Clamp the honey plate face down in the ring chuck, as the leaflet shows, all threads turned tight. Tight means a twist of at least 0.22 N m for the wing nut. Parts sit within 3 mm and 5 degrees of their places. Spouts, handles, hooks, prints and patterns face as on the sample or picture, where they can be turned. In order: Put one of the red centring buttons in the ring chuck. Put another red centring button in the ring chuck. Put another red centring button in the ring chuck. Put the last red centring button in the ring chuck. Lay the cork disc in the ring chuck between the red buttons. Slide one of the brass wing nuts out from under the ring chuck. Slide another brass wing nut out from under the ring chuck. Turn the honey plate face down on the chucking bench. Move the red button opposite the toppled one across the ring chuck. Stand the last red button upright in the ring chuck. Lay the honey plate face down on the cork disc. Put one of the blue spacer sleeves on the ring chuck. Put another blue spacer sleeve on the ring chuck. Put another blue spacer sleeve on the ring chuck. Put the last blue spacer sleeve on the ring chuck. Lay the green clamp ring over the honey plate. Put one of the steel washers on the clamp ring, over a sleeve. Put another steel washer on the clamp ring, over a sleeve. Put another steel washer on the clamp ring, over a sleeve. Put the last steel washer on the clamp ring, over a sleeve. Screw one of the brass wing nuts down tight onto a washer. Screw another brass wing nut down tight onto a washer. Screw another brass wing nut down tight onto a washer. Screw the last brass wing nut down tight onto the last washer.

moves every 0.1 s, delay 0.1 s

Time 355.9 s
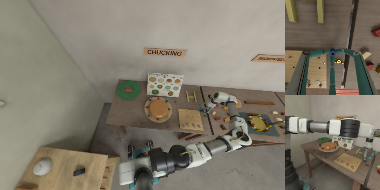C558 R664744354500600499583499444015t500486698i513508698m489506698e639656269 E490558

R457469488500492500500
R441472485500489500500
R430475481500486500500
R425476480500485501500
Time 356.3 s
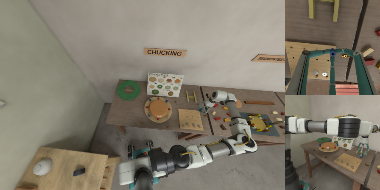C558 R651735351501600500587499451015t500486698i513508699m489506698e640654263 E490558

R423476479500485501500e503499485
R423476480500485501500
R422476480499485501500
R422477479499485501500
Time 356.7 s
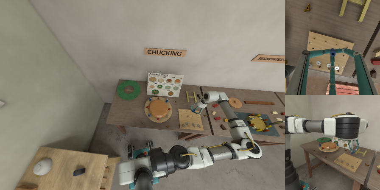C558 R627728346501600500594499466015t500486698i513508699m489506698e641652257 E490558

R422477479499485501500
R423477479499485500500
R423477480500485500500
R423477480500485500500
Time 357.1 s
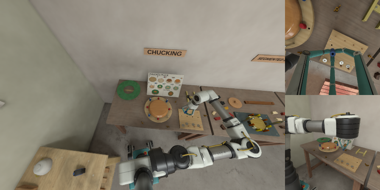C558 R603721339501600500598499482015t500486698i513508699m489506698e641652258 E490558

R423477480500485501500
R425477480499485501500
R431479481499486501500
R439482483499488500500
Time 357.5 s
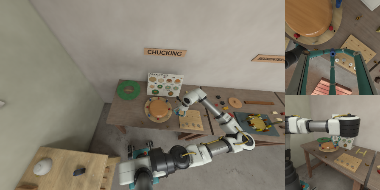C558 R580714334501600500600499498015t500486698i513508699m489506698e640653268 E490558

R452485486500490501500t500513496i482488492m518491493
R465489490500493500500
R479493493
R489496496
